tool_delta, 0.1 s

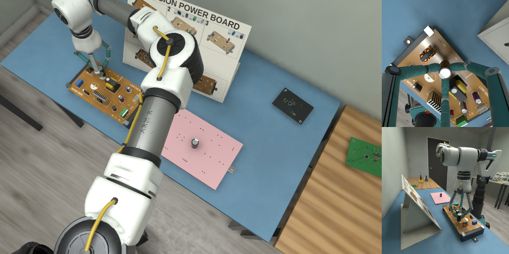R -296 897 544, -2 100 -1, 97 1 -25, 19, tips 0 -16 198, 13 8 199, -14 8 199. Base. Camera 983, 3 94 34, 100 -3 0

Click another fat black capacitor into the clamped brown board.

R499500504499500500485t500512496i484491494m518489492 B500500500
